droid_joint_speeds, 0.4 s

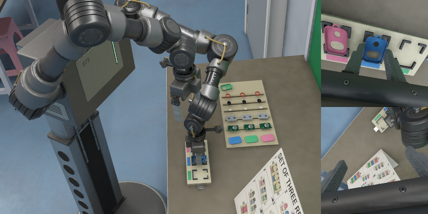R joints 143 -8 -131 102 -32 42 -157, 457 8 421, 0 0 -100, 0 100 0, 110. L joints 71 16 -108 100 -70 -22 24, 418 116 35, 0 0 -100, 52 -86 0, 38. Torso joints 843. Camera 986 -834 1349, -44 59 -68, 85 52 -11

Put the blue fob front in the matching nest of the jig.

[0.00, 0.00, 0.00, 0.00, 0.00, 0.00, 0.00, 0.00, -0.02, 0.00, -0.01, -0.03, 0.02, -0.01, -0.03, 0.68, 0.000]
